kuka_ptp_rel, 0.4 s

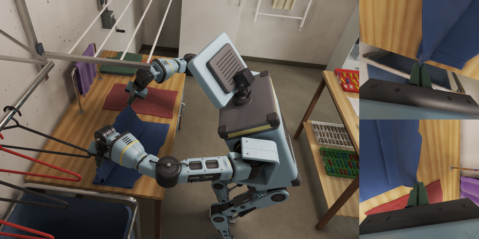R joints 124 30 -86 80 73 -80 -39, 679 -177 973, 42 1 -91, 91 -1 42, 2. L joints 119 22 -83 52 77 -82 -60, 725 225 924, 26 1 -97, -97 0 -26, 3. Torso joints 371. Base. Camera 321 992 1994, 5 -73 -69, -99 -12 6

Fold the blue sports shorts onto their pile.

R: GRIP(1.2)
L: PTP_REL {A1 0.00, A2 0.03, A3 0.00, A4 0.06, A5 0.00, A6 0.00, A7 0.03}
L: GRIP(0.0)
